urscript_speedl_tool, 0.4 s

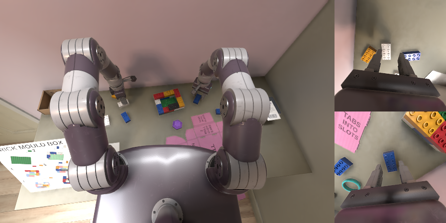R 192 798 515, 0 100 0, -87 0 49, 46. L -251 770 474, 0 100 1, 28 0 -96, 46. Base. Head 0 63. Camera 848, 0 89 45, 100 0 0

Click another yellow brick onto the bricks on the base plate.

speedl(in_tool([0.002, -0.001, 0.056, 0.00, 0.00, -0.08]), a=5) # right
rq_move(130) # right
speedl(in_tool([0.000, 0.000, 0.000, 0.00, 0.00, 0.00]), a=5) # left
rq_move(130) # left
set_base([0.000, 0.000, 0.000])
set_head([0.00, 0.00])
